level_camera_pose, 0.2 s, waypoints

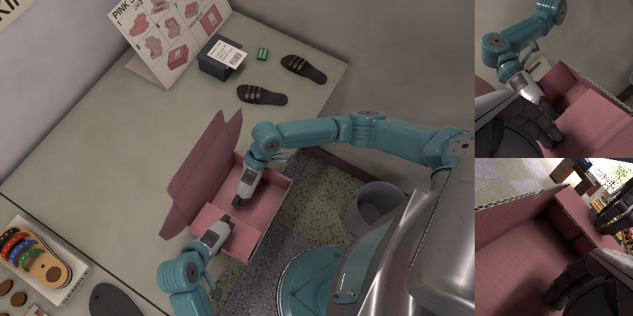R 11 1000 306, -9 100 4, -49 -1 -87, 32, tips 18 23 124, 21 70 125, 4 70 125. L -52 923 161, 6 99 11, -49 13 -86, 40, tips 15 -20 124, 21 -74 125, 4 -75 125. Base. Camera 1818, -1 92 39, 100 1 0
R503750327491600504451499413032t500500500i500500500m500500500 L487731290506599511451513414040t500500500i500500500m500500500 B500500500

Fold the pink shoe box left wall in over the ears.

R504754327492600504451499413037t504495501i501501500 L487732290505600508451509413039m500502500
